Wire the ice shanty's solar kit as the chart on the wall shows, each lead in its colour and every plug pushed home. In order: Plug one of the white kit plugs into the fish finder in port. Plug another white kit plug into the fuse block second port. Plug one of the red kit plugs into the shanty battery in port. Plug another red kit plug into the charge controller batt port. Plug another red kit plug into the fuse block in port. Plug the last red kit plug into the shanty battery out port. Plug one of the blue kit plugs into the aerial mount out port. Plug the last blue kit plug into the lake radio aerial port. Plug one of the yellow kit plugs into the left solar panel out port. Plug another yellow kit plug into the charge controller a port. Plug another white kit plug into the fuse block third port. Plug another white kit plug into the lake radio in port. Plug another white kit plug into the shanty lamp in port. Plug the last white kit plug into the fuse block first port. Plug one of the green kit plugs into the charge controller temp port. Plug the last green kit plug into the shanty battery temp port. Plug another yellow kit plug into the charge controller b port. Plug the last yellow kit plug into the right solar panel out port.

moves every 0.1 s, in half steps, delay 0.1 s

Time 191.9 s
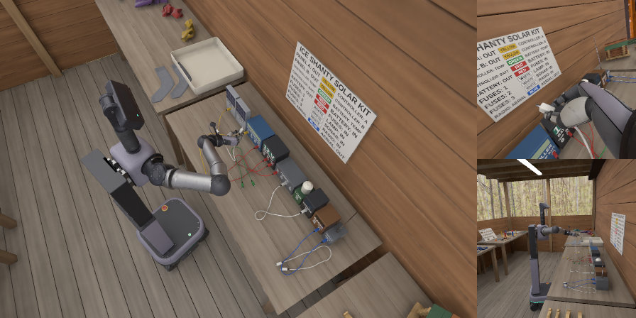C559 R507799464556529578581500442003t514528605i513548606m505538553r492537546e483768377

R571606388484532514500
R573608389484530514500t503525489i505476488
R574608392485528515500t502518493i503484493
R577610394484526517500t501514495i502487495
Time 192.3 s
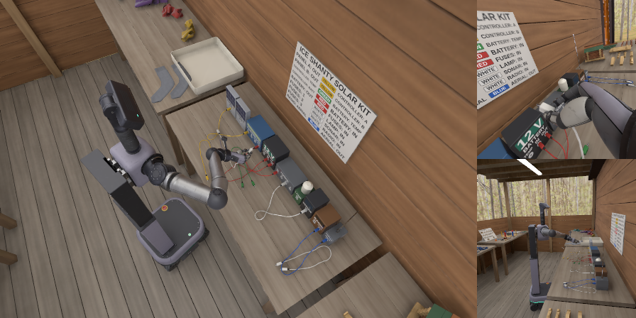C559 R519816445565540564570500429003t514528605i513548606m505538553r492537546e480777366

R579610395484524517500
R581612400483522518500t501515495i503484494
R583616404485522519500t501518494i503482493
R586618412484520521500t502521492i504479491
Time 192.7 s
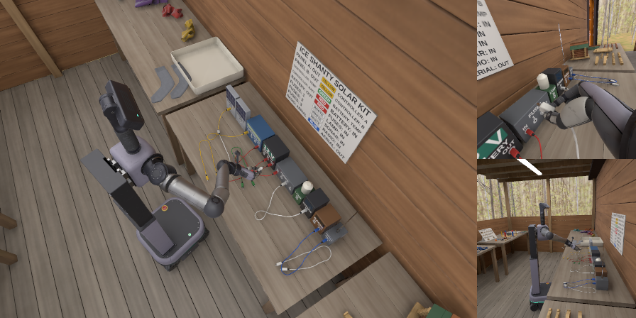C559 R534837426568553550559500419003t514527605i514548606m505538553r492537546e476783359

R591620419485518524500t502524490i504477489
R597620436484514526500t502526489i505474487e538496565
R604618454484512526500t502528487i506472485e546502592
R604608479487508520500
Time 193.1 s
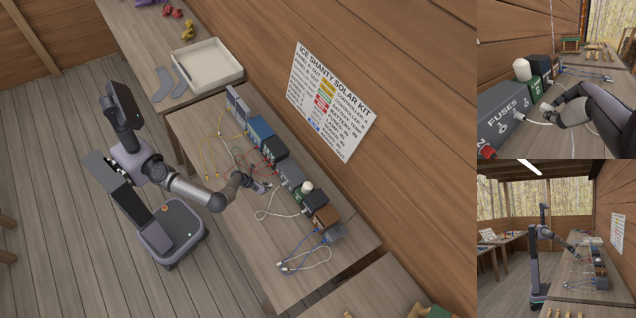C559 R549857414564566539552500415002t515528605i513548606m505538553r492537546e481782368

R602592505490506515500
R591568526494502511500
R576544536
R549524531
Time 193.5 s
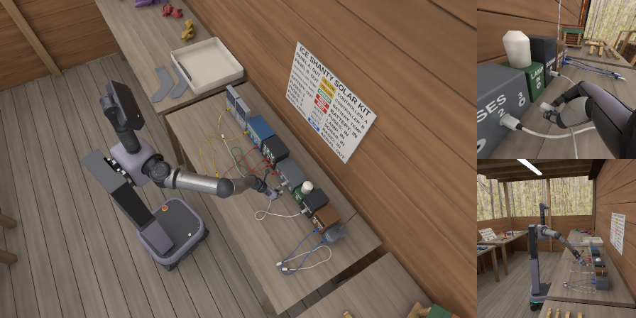C559 R563870414561572534550500413002t515528604i513548606m505538553r492537546e486786382

hold
hold
Rt500521492i504478490
Rt499513496i503486495
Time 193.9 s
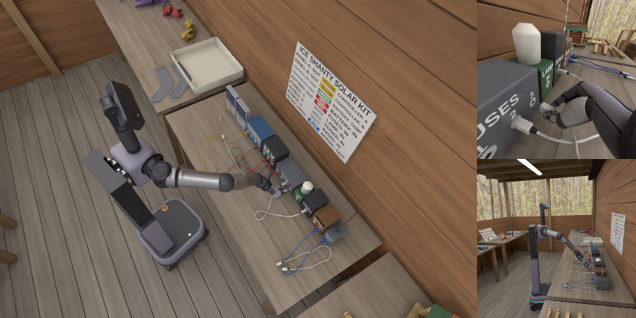C559 R568872417560572535550500413002t515528604i513548606m505538553r492537546e487789391

hold
hold
hold
hold
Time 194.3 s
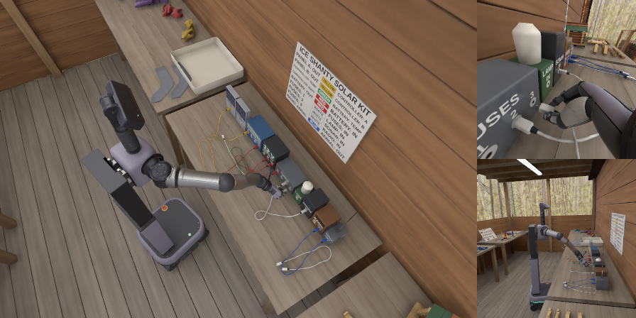C559 R568872417560572535550500413003t513527605i516548606m505538553r492537546e487789391

hold
Rt502515495
R498496499
hold
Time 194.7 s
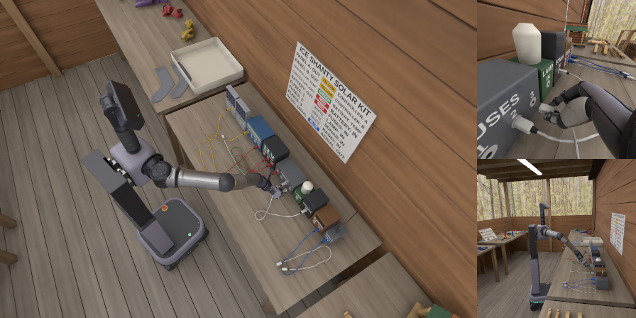C559 R568872418560572535550500413003t513527605i516548606m505538553r492537546e487789391

hold
hold
R499496502499510502500
R501496503497518505500
R503496504495526509500
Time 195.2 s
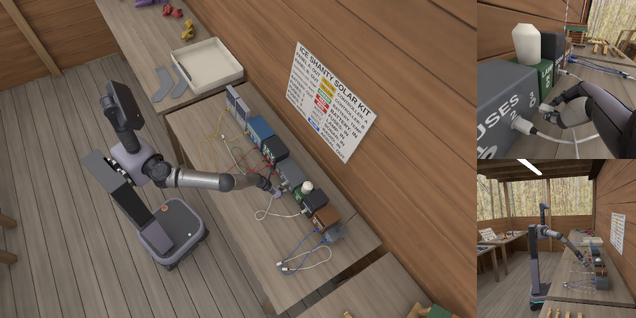C559 R568872417560573533548500412003t513527605i516548606m505538553r492537546e487790392

R503498504495526509500t503515495
R504498505496520507500
R504498505
R506498506
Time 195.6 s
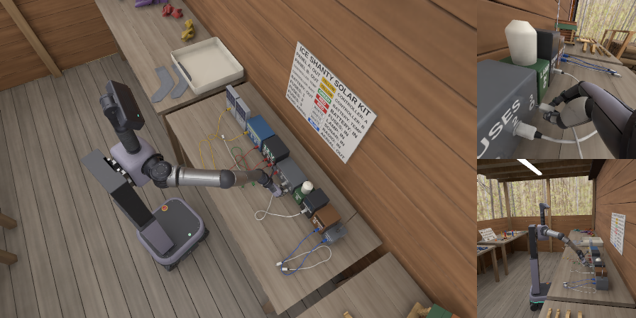C559 R569872418561576524536500407003t514527605i516548606m505538553r492537546e487791397

R506496506
R507498508
R509498509
R509498509
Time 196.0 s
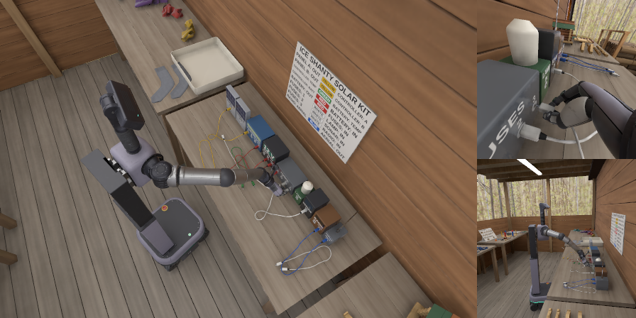C559 R571872419561576523535500406003t514527605i516548606m505538553r492537546e487792399

R510496510
R514496512t504518494i501483493
R516496513t505520492i501480491
R515496515t506523491i502477489
